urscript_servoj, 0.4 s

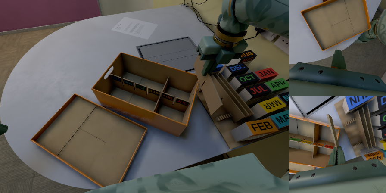R joints 85 63 -68 122 133 -126 111, 424 -283 216, 1 0 -100, -14 -99 0, 3. L joints 97 88 -82 131 140 -106 4, 339 325 224, -8 -24 -97, -95 -27 14, 0. Torso joints 273. Base. Head -11 57. Camera 162 -14 544, 53 -11 -84, -20 -98 0
servoj([1.4887, 1.0959, -1.1812, 2.1337, 2.3238, -2.2034, 1.9343]) # right
rq_move(248) # right
servoj([1.6997, 1.5291, -1.4274, 2.2865, 2.4489, -1.8518, 0.0698]) # left
rq_move(255) # left
set_torso([0.273])
set_base([0.000, 0.000, 0.0000])
set_head([-0.1994, 1.0006])

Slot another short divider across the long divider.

servoj([1.5782, 0.8792, -1.3003, 2.1224, 2.2861, -2.1583, 2.2698]) # right
rq_move(255) # right
servoj([1.7000, 1.5297, -1.4273, 2.2875, 2.4492, -1.8509, 0.0697]) # left
